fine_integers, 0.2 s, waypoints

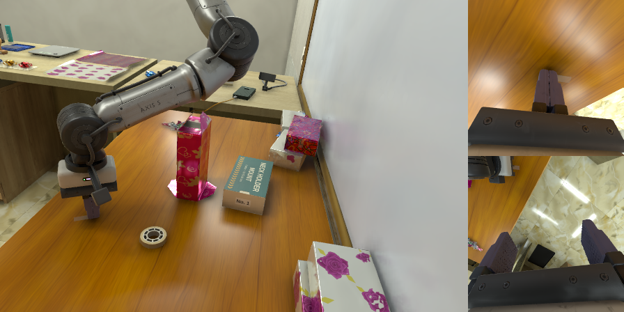R 436 15 1026, 9 20 -98, 68 -73 -8, 94. L 434 217 740, 0 -1 -100, 48 -88 0, 0. Camera 912 503 1156, -88 -3 -47, -9 99 10
43557,1547,102622,-27774,-10838,-2287,9400,43425,21729,73969,30389,7764,-38,0

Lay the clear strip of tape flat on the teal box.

43552,1544,102622,-27774,-10838,-2286,9400,43530,21543,73959,30391,7768,-51,37
